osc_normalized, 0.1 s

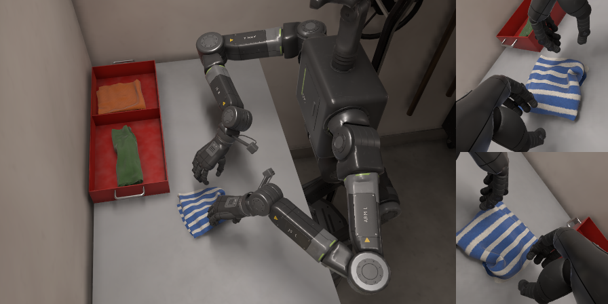R 389 83 70, 2 2 -100, 88 48 3, 34, tips 15 23 125, 21 71 126, 4 72 125, -12 72 121, -27 74 109. L 363 237 66, 4 -3 -100, -88 47 -5, 34, tips 15 -22 124, 21 -72 125, 4 -72 125, -12 -72 122, -28 -74 109. Base. Camera 462 894 1234, -9 -61 -79, -99 15 0

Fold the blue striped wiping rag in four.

[-0.020, 0.020, -0.015, -0.007, 0.002, -0.093, 0.38, -0.002, -0.018, 0.005, 0.000, 0.007, 0.003, 0.000, 0.000, 0.000, 0.000, 0.000, 0.000, 0.000, 0.000, 0.000, -0.006, 0.005, 0.002, 0.000, -0.006, -0.083, 0.42, 0.001, -0.010, -0.001, 0.000, 0.008, -0.001, 0.000, 0.000, 0.000, 0.000, 0.000, 0.000, 0.000, 0.000, 0.000, 0.000, 0.000, 0.000]
